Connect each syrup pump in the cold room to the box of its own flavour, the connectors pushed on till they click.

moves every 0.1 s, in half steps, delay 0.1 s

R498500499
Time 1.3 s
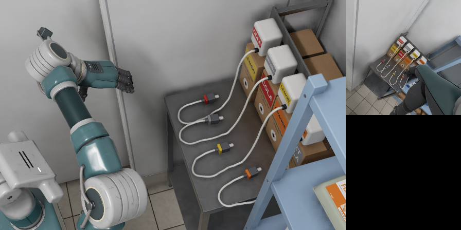C560 R457749410500600500590500544096t515488623i521606624m504606625r487607622l472604602e472711324

R496500500
R493504502500498504500
R487510506504496512500
R484518509505494519500
R476524512509494527500e529516498
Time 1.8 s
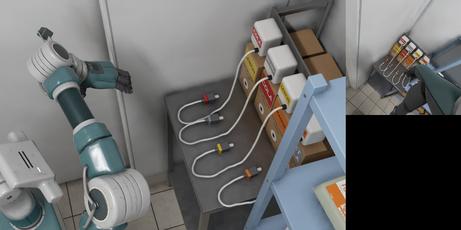C560 R455751411495600502589504546096t515488623i521606624m504606625r487607622l472604602e473712324

R466526515510492536500e534518496
R457526516512492546500e545526496
R449524515514492553500e553536497
R444518512515494562500e560544495
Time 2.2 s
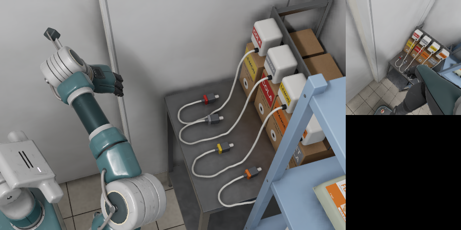C560 R447756414467594508582525551096t515488623i521606624m504606625r487607622l472604602e480716324

R439508508516496570500e564550495
R438494506515500579500e568558492
R439478502513504587500e568568490
R448460501511508594500e570576486
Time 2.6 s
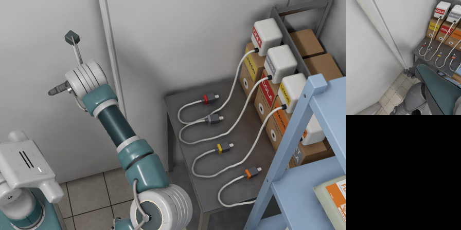C560 R433756417424563516559556557096t515488623i521606624m504606625r487607622l472604602e493726323

R465442497508512602500e569584484
R487430495504514607500e568594479
R513422494500518611500e563602477
R543420495494522616500e556608472
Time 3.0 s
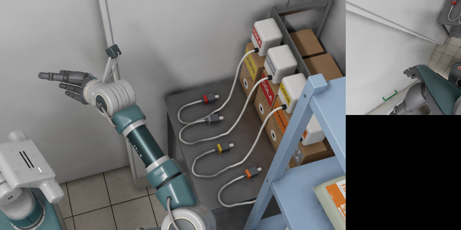C560 R427741417404495526512581558096t515488623i521606624m504606625r487607622l472604602e507743319

R572426496489524618500e549614468
R604442498484526618500e542620465
R629464499480526619500e533620459
R648494500478526618500e523616453
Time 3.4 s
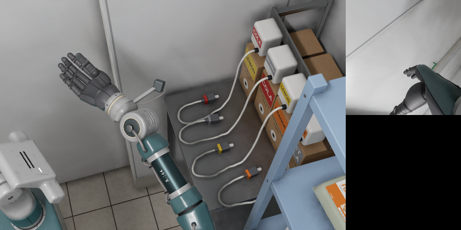C560 R446724416445430545454570554096t515488623i521606624m504606625r487607622l472604602e517765313

R660528498474528617500e512618453
R665564495470530615500e504618450
R657594488467528612500e495608447
R641622480467528607500
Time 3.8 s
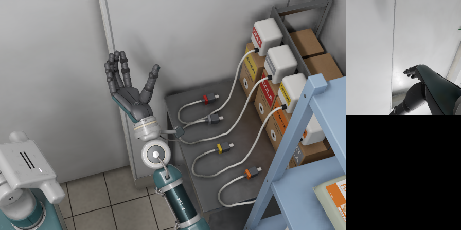C560 R483732416523426563423526558096t515488623i521606624m504606625r487607622l472604602e520789303

R622644472465528600500
R601662462465530596500e475588443
R576670452463530589500e472578446
R553670446463528580500e469568447
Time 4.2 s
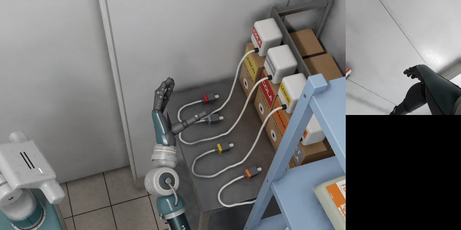C560 R511765408573480565432487572096t515488623i521606624m504606625r487607622l472604602e517808290

R536662441464528570500e468554449
R523650436463528561500e471544454
R510636435463526552500e473536459
R501620436464522544500e475528465
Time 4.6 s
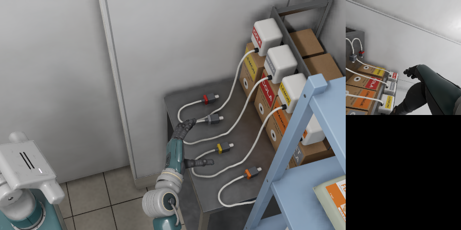C560 R518801394581534547457480588096t515488623i521606624m504606625r487607622l472604602e510820280

R493602440467518536500e478522468
R489584444469514529500e481518471
R488568453474512522500e483514476
R487552461480510518500e488510482
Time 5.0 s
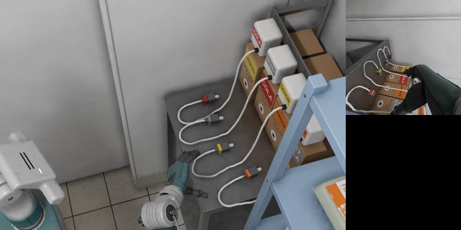C560 R517823381574562527472493596096t515488623i521606624m504606625r487607622l472604602e505825273

R489536472484506513500e492506486
R492522482490504509500e495502490
R495510492e496500494
hold
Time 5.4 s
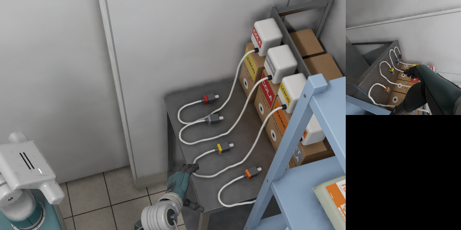C560 R516830375569571517476500597096t515488623i521606624m504606625r487607622l472604602e503827270

hold
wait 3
R495498502
hold
R495498502
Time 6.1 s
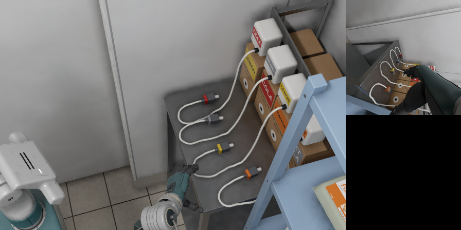C560 R515830375569571517476500597096t515488623i521606624m504606625r487607622l472604602e503827270

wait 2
B501501500
B505506499
B512515497
B520525495
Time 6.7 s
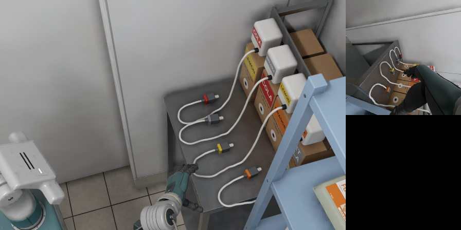C560 R515830375569571517476499597096t515488623i521606624m504606625r487607622l472604602e503827271

B528535493
B534542492
B538547491
B540550491
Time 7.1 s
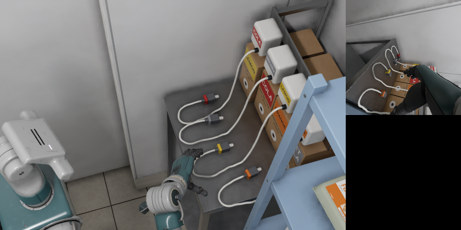C560 R520830390569571516478500598096t515488623i521606624m504606625r487607622l472604602e506828287

B541551490
B540550490
B537546491
B533541492
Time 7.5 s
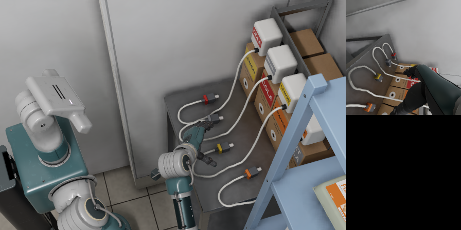C560 R528830414569571514481500598096t515488623i521606624m504606625r487607622l472604602e511827310

B527534493
B520525495
B512515497
hold
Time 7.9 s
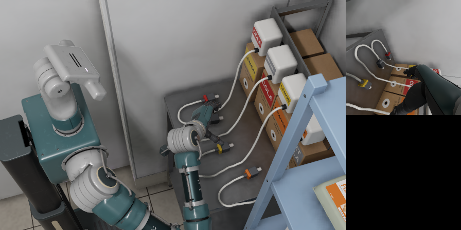C560 R534830430570571512483500599096t515488623i521606624m504606625r487607622l472604602e515827326

hold
hold
hold
hold
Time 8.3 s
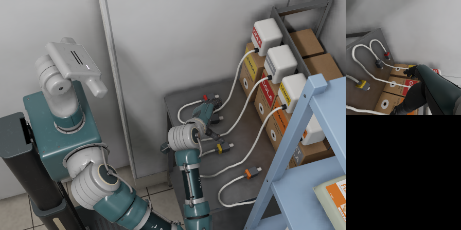C560 R534830430570571512483499599096t515488623i521606624m504606625r487607622l472604602e515827327

hold
hold
hold
hold
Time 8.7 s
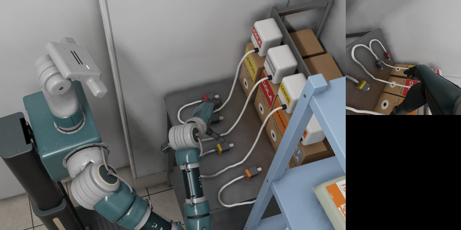C560 R535830431570571512483500599096t515488623i521606624m504606625r487607622l472604602e515827328

hold
Ri501500500r500489501l500498501
Ri502500500m501500500r500458494l502476507
Ri502500500m502500500r502437467l506446496
Rm502500500r503449448l507439468
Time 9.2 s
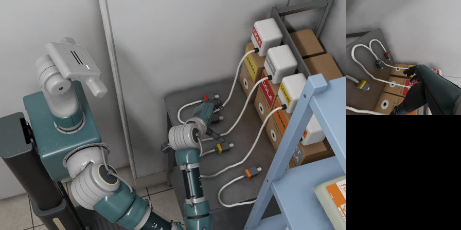C560 R535830431570571512483500599096t515488623i523605624m505606625r488562613l474577609e515827328

Rr502477457l505461455
Rl501489465
Rr500500495l500501484
Ri501498501r500501495
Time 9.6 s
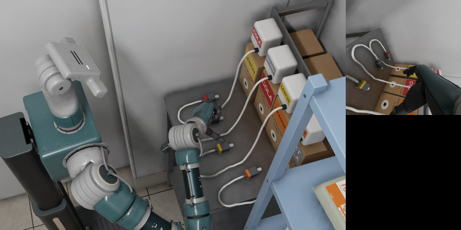C560 R535830431570571512483499599096t515488623i523606624m506606625r490540571l478538564e515827328

R495502509t500506501i501491501m500494500l501501497
R493508517t500511501i500486501m500488500
R489518534t500511501i500488500m500488500
R483530556t500512500i500490500m500488500
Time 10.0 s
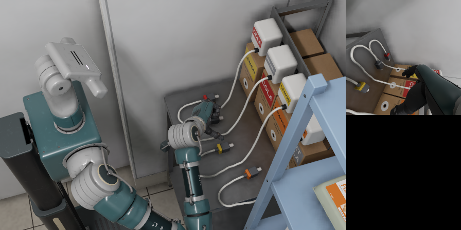C560 R534832433570571512483500599085t515496624i524594626m506598625r490540567l479539560e516828329

R476542572t500513500i500489500m500488500
R474548584t500513500i500489500m500488500
R474552582t500502500i500501500m500499500
R481556572500498500500t501519498i499492499m500491498r500500498l500500498
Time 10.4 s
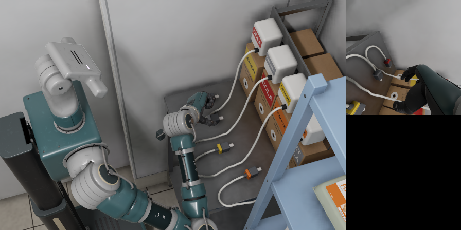C560 R530841449570571512483500599056t515511624i524581626m506583625r490540566l479539560e515836344

R490562552t500501500i500497500m500497500r500500499l500499500
R503568531t500503500m500495500
R509566516500500500500r500500501l500500501
R512560509
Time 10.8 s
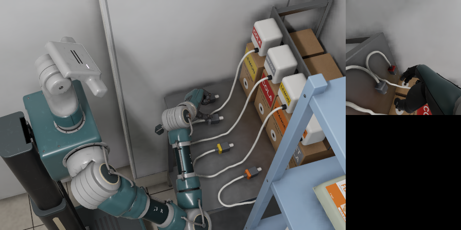C560 R529854458569571512483500598048t515516624i524578626m506579625r490540565l479539560e511842352

R509546505
R506532502
R502516501
hold
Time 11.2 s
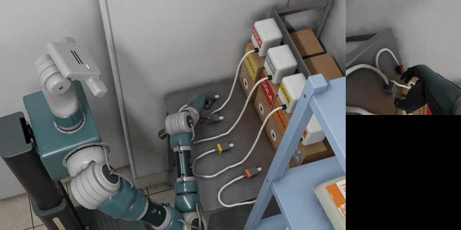C560 R531863459569571512483500598048t515516624i524578626m506579625r490540566l478539560e508845350

hold
R502500501i500499500
R514506501498498499500t500501500
R527514502t501515498i499492499m500493499r500500499l501500499
